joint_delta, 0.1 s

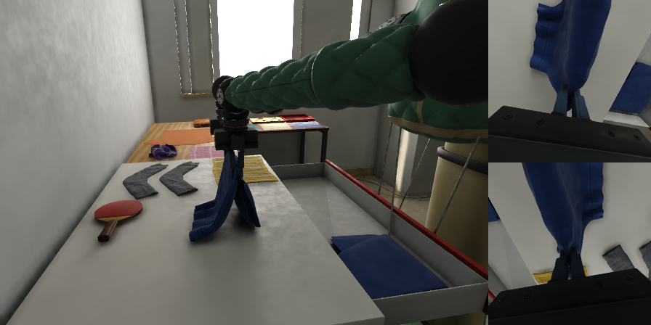R joints 56 34 -63 106 64 -103 -28, 738 -101 1004, 0 0 -100, 100 0 0, 7. L joints 82 36 -96 105 80 -82 -20, 736 78 1004, 0 1 -100, -100 1 0, 9. Torso joints 822. Base. Camera 836 825 1285, -15 -94 -32, -99 16 -2

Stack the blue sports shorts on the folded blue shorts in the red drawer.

R539517469523539507529497 L513508508523514485512497 B500500500
